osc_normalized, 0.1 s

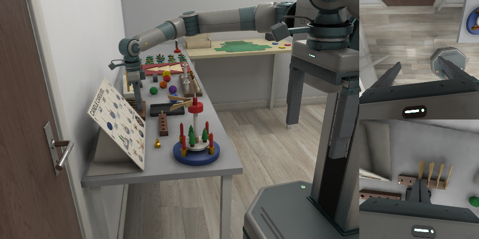R 683 -356 38, -6 0 -100, -14 -99 1, 2. L 414 441 260, 0 0 -100, 0 -100 0, 128. Base. Camera 766 892 541, -18 -89 -42, -97 22 -4

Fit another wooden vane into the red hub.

[0.000, 0.000, 0.000, 0.000, 0.000, 0.000, 1.00, 0.000, 0.000, 0.000, 0.000, 0.000, 0.000, -1.00, 0.000, 0.000, 0.000]
